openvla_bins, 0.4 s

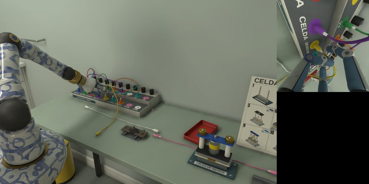R -200 6 1343, 71 42 57, 55 -83 -7, 24, tips 0 21 119, 17 9 146, -17 10 147. Base. Camera 626, -5 -91 -41

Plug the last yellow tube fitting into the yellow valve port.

117 116 114 127 127 129 44 128 128 128 128 128 128 128 128 128 128 128 128
